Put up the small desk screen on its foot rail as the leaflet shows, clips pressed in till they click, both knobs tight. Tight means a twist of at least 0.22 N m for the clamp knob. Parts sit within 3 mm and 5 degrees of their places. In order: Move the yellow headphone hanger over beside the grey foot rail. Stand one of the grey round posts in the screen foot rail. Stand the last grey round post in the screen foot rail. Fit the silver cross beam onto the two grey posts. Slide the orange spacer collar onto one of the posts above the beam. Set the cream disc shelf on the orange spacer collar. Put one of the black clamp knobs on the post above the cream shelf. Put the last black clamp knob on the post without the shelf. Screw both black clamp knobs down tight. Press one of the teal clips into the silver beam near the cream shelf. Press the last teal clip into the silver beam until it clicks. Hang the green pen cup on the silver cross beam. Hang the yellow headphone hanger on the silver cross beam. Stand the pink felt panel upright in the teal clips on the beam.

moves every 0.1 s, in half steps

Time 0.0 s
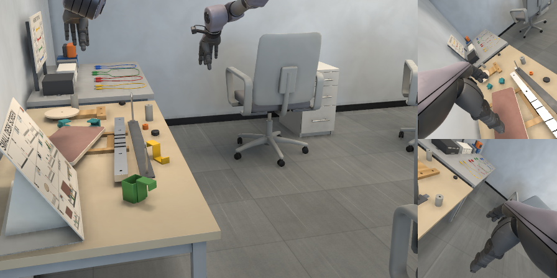C520 R498584694501600501477500597096t515488623i526605624m505606625r484606622l460602603e547503609 L395555631500600500523500403096t515512623i526395624m505394625r484394622l460398603e427512530

hold
hold
R507502502502502499500
R514504507506506498500
R525508510510508499500
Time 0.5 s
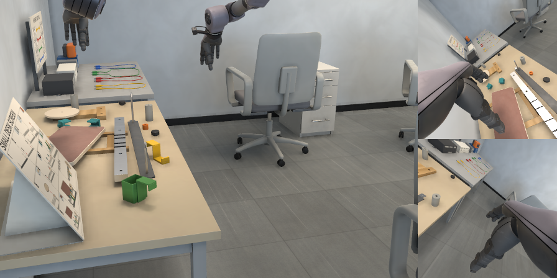C520 R500585695502600503480497598096t515488623i526605624m505606625r484606622l460602603e548503608 L395555631500600500523500403096t515512623i526395624m505394625r484394622l460398603e427512530

R535510514516512498500
R544510517520514499500
R549506520525514500500
R557506520529512501500
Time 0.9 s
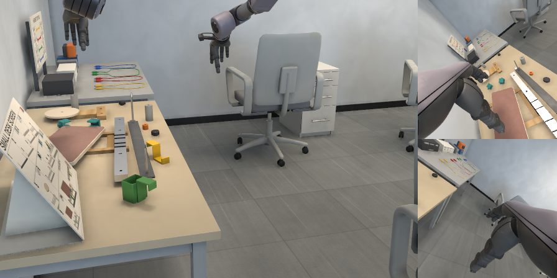C520 R510586699503598519489482598096t515488623i526605624m505606625r484606622l460602603e551506604 L395555631500600500523500403096t515512623i526395624m505394625r484394622l460398603e427512530

R558504518532512502500
R562500515534510503500
R561496511535504505500
R557492504535498507500
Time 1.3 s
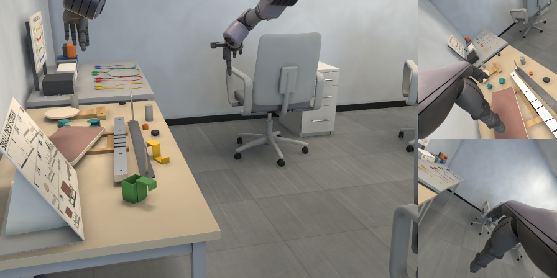C520 R522586703501591542495458591096t515488623i526605624m505606625r484606622l460602603e556511598 L395555631500600500523500403096t515512623i526395624m505394625r484394622l460398603e427512530

R555490498534492510500
R550490487530486511500
R547490475523482510500
R542494462517476510500e537520445
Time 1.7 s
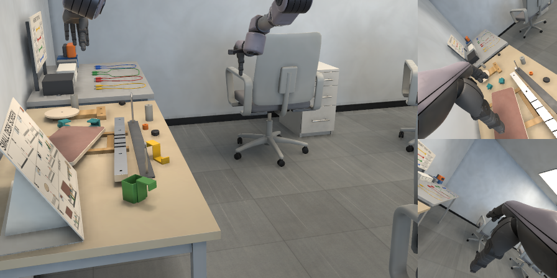C520 R532584700489581558489441580096t515488623i526605624m505606625r484606622l460602603e563516588 L395555630500600500523500403096t515512623i526395624m505394625r484394622l460398603e427512530

R537498453508474508500e537518445
R539504442500472506500e539514442
R541508435491472504500
R543514429482474501500
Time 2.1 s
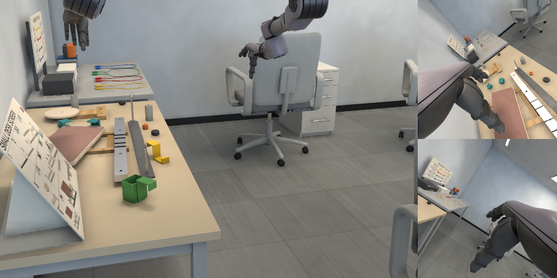C520 R540585687474581552475442578096t515488623i526605624m505606625r484606622l460602603e571519576 L395555630500600500523500403096t515512623i526395624m505394625r484394622l460398603e427512530

R547518428477478498500
R552522424471484493500
R561522426466490490500
R562518428466496488500
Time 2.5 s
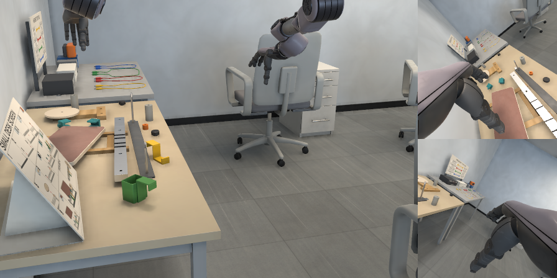C520 R551589671474592530464462585096t515488623i526605624m505606625r484606622l460602603e579520565 L395555630500600500523500403096t515512623i526395624m505394625r484394622l460398603e427512530

R567514433467502484500
R569510439471506483500
R566504445473510482500
R562500453476514481500
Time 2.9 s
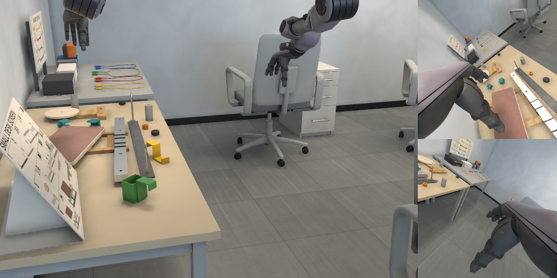C520 R566591657486598511466485593096t515488623i526605624m505606625r484606622l460602603e585519555 L395555631500600500523500403096t515512623i526395624m505394625r484394622l460398603e427512530

R556496461481514482500
R550494468486514485500
R543492474490512486500
R530494482493510489500
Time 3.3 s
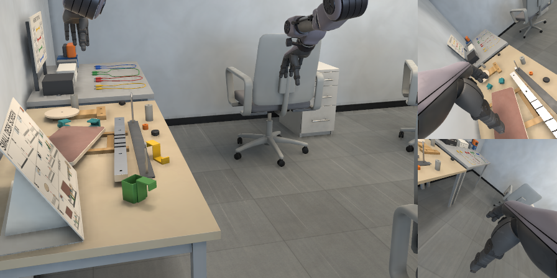C520 R576590650497600502474497597096t515488623i526605624m505606625r484606622l460602603e589518550 L395555631500600500523500403096t515512623i526395624m505394625r484394622l460398603e427512530

R522496488494508493500
R511498495497504497500
R503498497
R499500498
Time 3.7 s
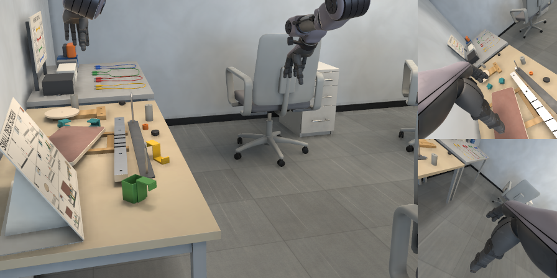C520 R578589649500600500477500597096t515488623i526605624m505606625r484606622l460602603e590517548 L395555631500600500523500403096t515512623i526395624m505394625r484394622l460398603e427512530

hold
hold
L504506493500502500500
L510514483
L517528469500506500500
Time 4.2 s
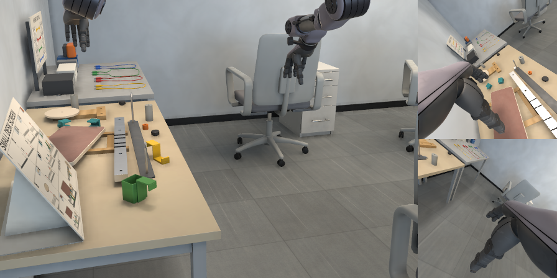C520 R578589649500600500477500597096t515488623i526605624m505606625r484606622l460602603e590517548 L396556629500600500523500403096t515512623i526395624m505394625r484394622l460398603e427512529

L525540454500508500500
L535554437500512500500
L542566425500514500500
L545572418500514500500
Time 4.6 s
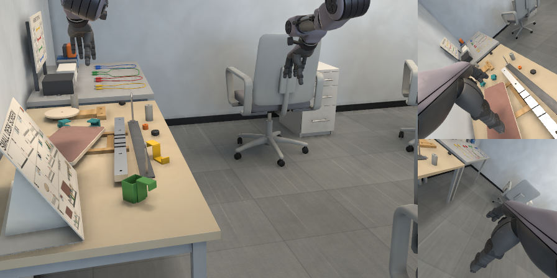C520 R578590649500600500476500597096t515488623i526605624m505606625r484606622l460602603e590517548 L403567617500600500514500401096t515512623i526395624m505394625r484394622l460398603e431512516

L546574414500514500500
L548574415499516498500
L549576413499516498500
L548574415500516500500
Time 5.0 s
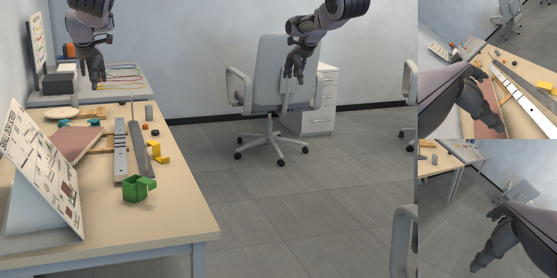C520 R578590649500600500476500597096t515488623i526605624m505606625r484606622l460602603e590517548 L412581601500600500505500400096t515512623i526395624m505394625r484394622l460398603e438509502

L547574413500516500500
L546574416500514500500
L543570420499514498500
L538558432499512498500
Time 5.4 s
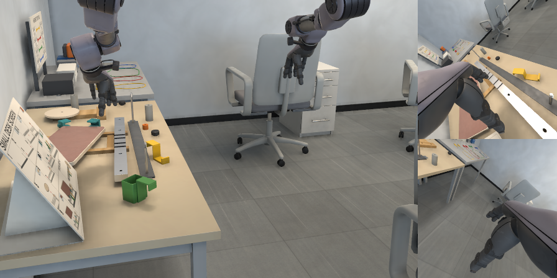C520 R578590649500600500476500597096t515488623i526605624m505606625r484606622l460602603e590517548 L422598581500600500492500400096t515512623i526395624m505394625r484394622l460398603e446507494

L529546445500510500500
L521532463500506500500
L513520478500504500500
L506508490
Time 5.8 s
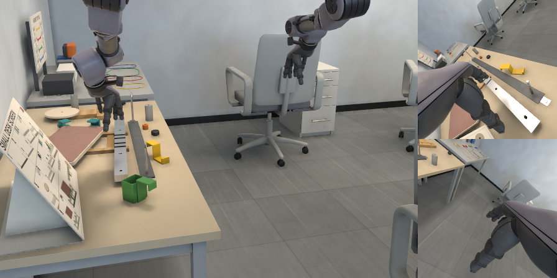C520 R578590649500600500476500597096t515488623i526605624m505606625r484606622l460602603e590517548 L427605573500600500487500401096t515512623i526395624m505394625r484394622l460398603e448506491

L501502496
hold
hold
B500496500
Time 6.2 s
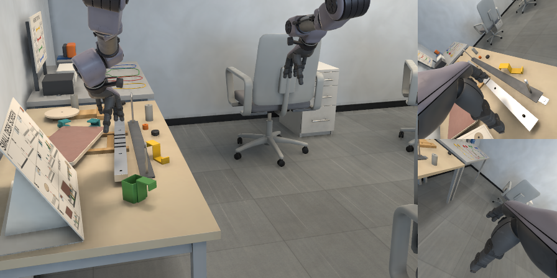C520 R578590649500600500476500597096t515488623i526605624m505606625r484606622l460602603e590517548 L427606572500600500487500401096t515512623i526395624m505394625r484394622l460398603e448506491

B500485500
B500474501
B500471501
B500480500
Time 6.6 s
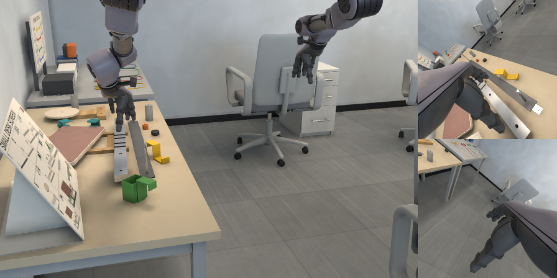C520 R588589651500600500476500597096t515488623i526605624m505606625r484606622l460602603e599517551 L437606574500600500487500401096t515512623i526395624m505394625r484394622l460398603e457506493

B502491502
B507494509
B514490518
B521483526
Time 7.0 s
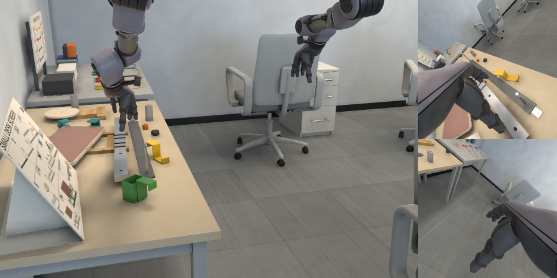C520 R587590656500600500474500597096t515488623i526605624m505606625r484606622l460602603e602517556 L438606575500600500489500401096t515512623i526395624m505394625r484394622l460398603e462506495

B527476535
B534471543
B540466550
B545463556
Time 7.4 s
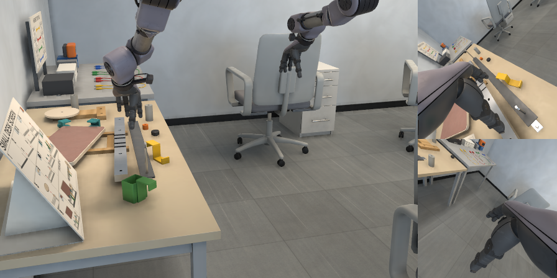C520 R579590682500600500461500592096t515488623i526605624m505606625r484606622l460602603e607517581 L443606581500600500504500400096t515512623i526395624m505394625r484394622l460398603e475506503

B548460560
B552458565
B554456567
R499498502500500500500 B555456568
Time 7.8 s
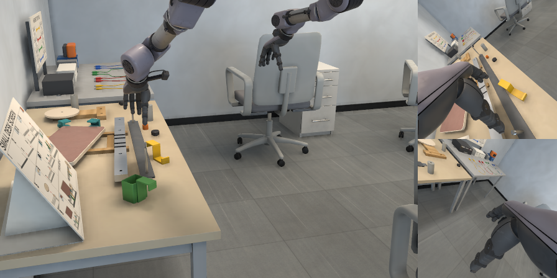C520 R563590715500600500444500583096t515488623i526605624m505606625r484606622l460602603e610517620 L449606590500600500523500403096t515512623i526395624m505394625r484394622l460398603e495506519

B556455570
B555456569
B554457567
B551458564
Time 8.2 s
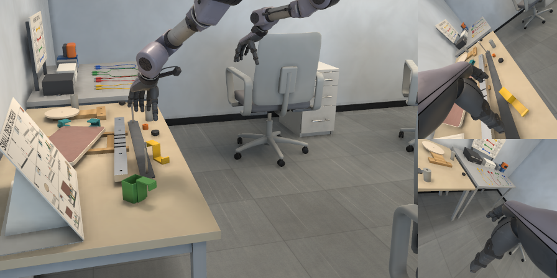C520 R540589745500600500428500570096t515488623i526605624m505606625r484606622l460602603e604517662 L453606600500600500542500409096t515512623i526395624m505394625r484394622l460398603e512506540

B548461560
B542465553
B537469547
B531474540
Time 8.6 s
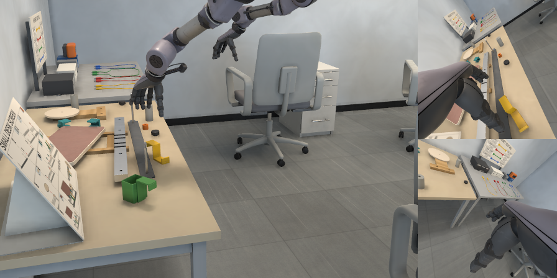C520 R518589765500600500419500558096t515488623i526605624m505606625r484606622l460602603e594517694 L454606608500600500555500416096t515512623i526395624m505394625r484394622l460398603e522506559

B526478533
B518484523
B511489515
hold
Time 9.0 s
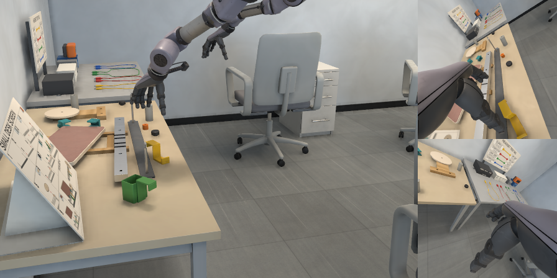C520 R508589773500600500415500553096t515488623i526605624m505606625r484606622l460602603e587517709 L454606612500600500560500420096t515512623i526395624m505394625r484394622l460398603e526506569

hold
hold
hold
hold
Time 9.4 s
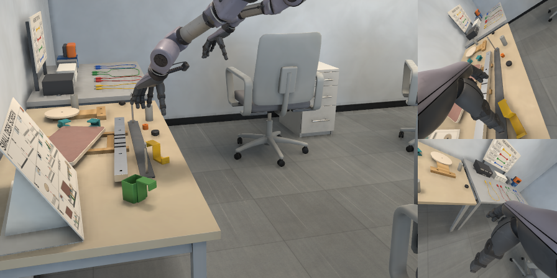C520 R508589772500600500415500553096t515488623i526605624m505606625r484606622l460602603e587517709 L455606611500600500560500420096t515512623i526395624m505394625r484394622l460398603e526506569

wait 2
Lr500502500
Lr502520501l502508504
Lr504552487l508536505
Lr505561457l512560485
Lr503540447l510552457
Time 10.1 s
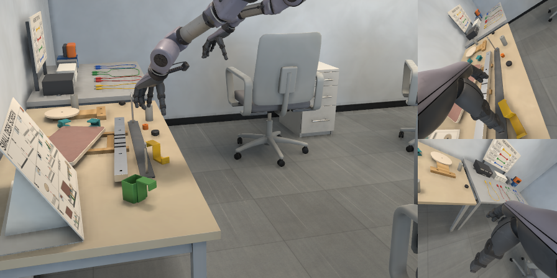C520 R508589772500600500415500553096t515488623i526605624m505606625r484606622l460602603e587517709 L455606611500600500560500420096t515512623i526395624m505394625r488447606l469437607e526506569

Lr500513461l505526455
hold
Lr500500495l500499491
L500502500t500499501i500501501m500502500l500499496
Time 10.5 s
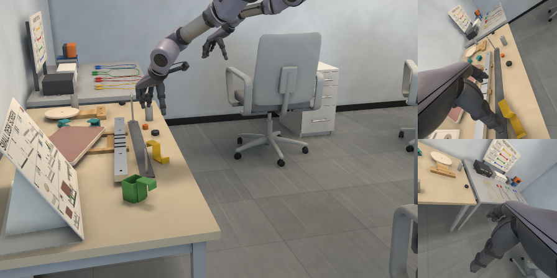C520 R508589772500600500415500553096t515488623i526605624m505606625r484606622l460602603e587517709 L455606611500600500560500420096t515512623i526395624m505394625r489460567l473463562e526506569

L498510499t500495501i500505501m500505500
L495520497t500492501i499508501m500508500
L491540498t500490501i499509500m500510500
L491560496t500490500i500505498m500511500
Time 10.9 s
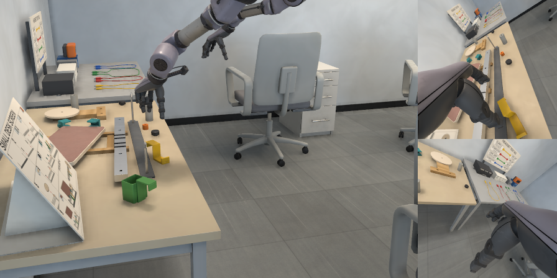C520 R508589772500600500415500553096t515488623i526605624m505606625r484606622l460602603e587517709 L454611611500600500560500420085t515504624i525405627m505402625r489460566l473463560e523508571

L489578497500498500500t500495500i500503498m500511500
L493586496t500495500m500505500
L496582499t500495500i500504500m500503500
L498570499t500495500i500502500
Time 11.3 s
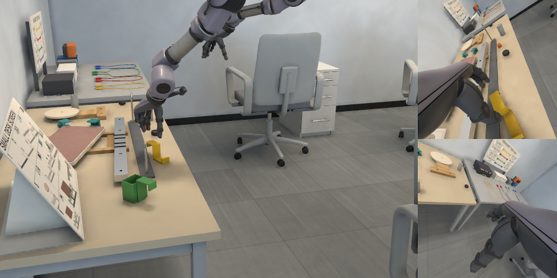C520 R508589772500600500415500553096t515488623i526605624m505606625r484606622l460602603e587517709 L452628610500600500561500421071t515496624i525409625m505411625r489460566l473463560e512514580

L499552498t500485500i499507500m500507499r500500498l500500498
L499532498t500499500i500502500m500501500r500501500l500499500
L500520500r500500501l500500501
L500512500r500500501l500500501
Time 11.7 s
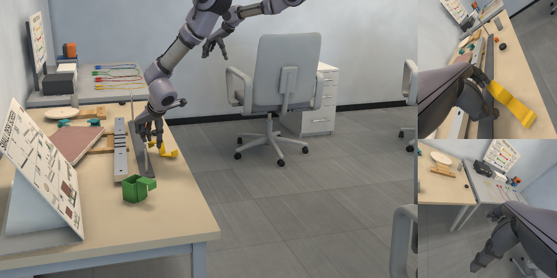C520 R508589772500600500415500553096t515488623i526605624m505606625r484606622l460602603e587517709 L452636610499600500561500421062t515491624i524413625m505414625r489460566l473462559e503516585

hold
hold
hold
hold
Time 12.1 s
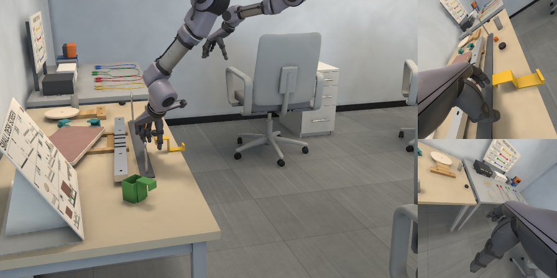C520 R508589772500600500415500553096t515488623i526605624m505606625r484606622l460602603e587517709 L452637610500600500561500421065t515493624i524413625m505413625r489460566l473462560e502516586

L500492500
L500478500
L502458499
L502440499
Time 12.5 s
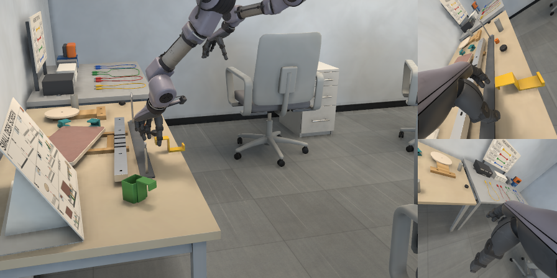C520 R508589772500600500415500553096t515488623i526605624m505606625r484606622l460602603e587517709 L452633610500600500561500420065t515493624i524413625m505413625r489460566l473462560e508515582

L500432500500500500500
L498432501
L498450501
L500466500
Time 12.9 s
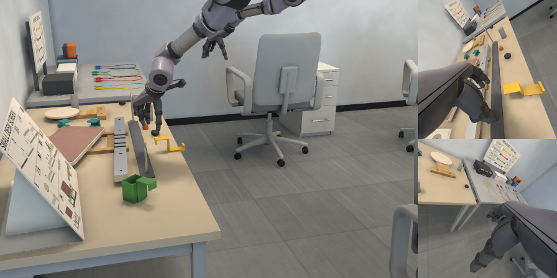C520 R508589772500600500415500553096t515488623i526605624m505606625r484606622l460602603e587517709 L452619610500600500561500420065t515493624i524413625m505413625r489460566l473462560e518511575

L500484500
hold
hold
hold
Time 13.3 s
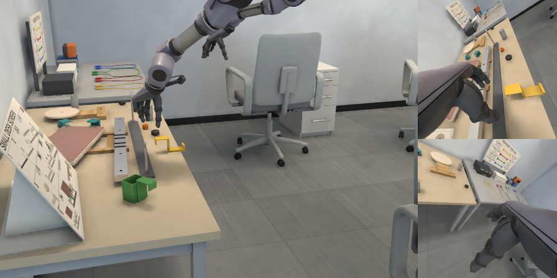C520 R508589772500600500415500553096t515488623i526605624m505606625r484606622l460602603e587517709 L452617610500600500561500420065t515493624i524413625m505413625r489460566l473462560e519511574

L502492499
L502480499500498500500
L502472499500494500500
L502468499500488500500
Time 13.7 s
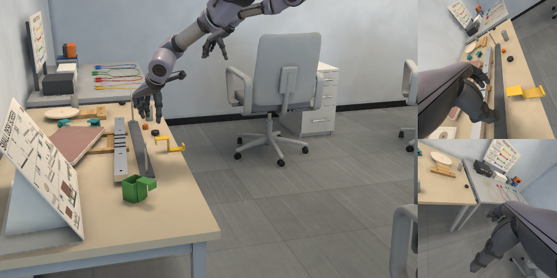C520 R508589772500600500415500553096t515488623i526605624m505606625r484606622l460602603e587517709 L452612610500600500563500422065t515493624i524413625m505413625r489460566l473462560e522509572

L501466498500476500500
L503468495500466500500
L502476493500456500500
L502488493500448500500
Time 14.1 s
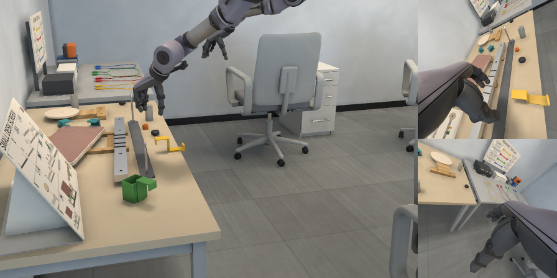C520 R508589772500600500415500553096t515488623i526605624m505606625r484606622l460602603e587517709 L452606609501600500581499442065t515493624i524413625m505413625r489460566l473462560e530507573

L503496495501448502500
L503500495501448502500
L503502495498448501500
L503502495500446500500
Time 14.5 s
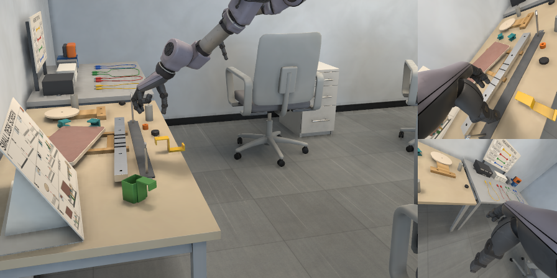C520 R508589772500600500415500553096t515488623i526605624m505606625r484606622l460602603e587517709 L453606608501600500597499477065t515493624i524413625m505413625r489460566l473462560e535508578

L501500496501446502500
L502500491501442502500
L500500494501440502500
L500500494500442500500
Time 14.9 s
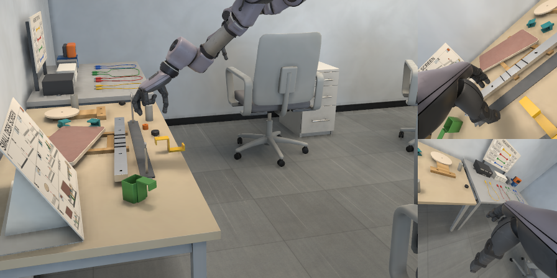C520 R508589772500600500415500553096t515488623i526605624m505606625r484606622l460602603e587517709 L453606606500600500598500518065t515493624i524413625m505413625r489460566l473462560e537509583

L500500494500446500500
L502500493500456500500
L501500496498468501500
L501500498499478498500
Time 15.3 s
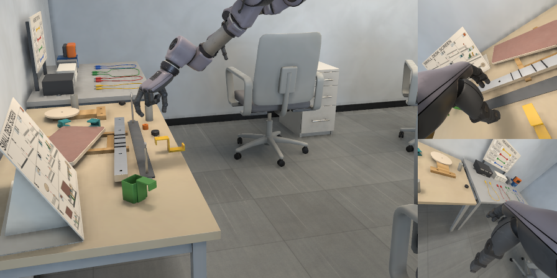C520 R508589772500600500415500553096t515488623i526605624m505606625r484606622l460602603e587517709 L454606605500600500590500544065t515493624i524413625m505413625r489460566l473462560e537511589

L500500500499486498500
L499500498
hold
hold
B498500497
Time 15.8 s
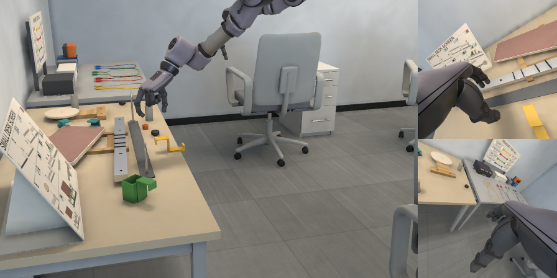C520 R508589772500600500415500553096t515488623i526605624m505606625r484606622l460602603e587517709 L454606605500600500587499550065t515493624i524413625m505413625r489460566l473462560e536512590

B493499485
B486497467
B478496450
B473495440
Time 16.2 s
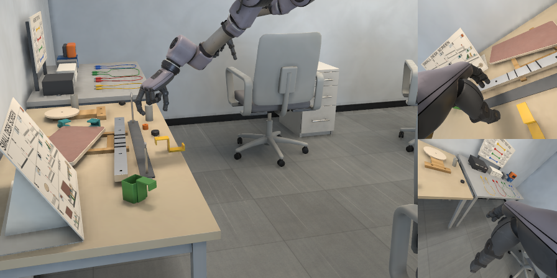C520 R519589773500600500419500558096t515488623i526605624m505606625r484606622l460602603e597517703 L454606609500600500590500544065t515493624i524413625m505413625r489460566l473462560e536512589

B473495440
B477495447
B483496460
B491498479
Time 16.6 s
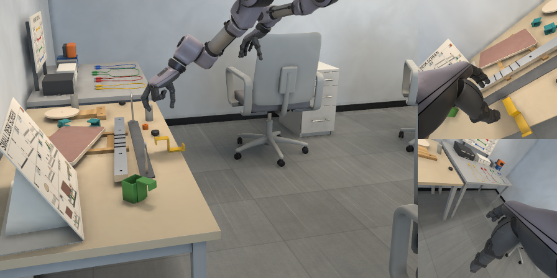C520 R552589770500600500430500572096t515488623i526605624m505606625r484606622l460602603e613517690 L459606621501600500596499527065t515493624i524413625m505413625r489460566l473462560e536512587

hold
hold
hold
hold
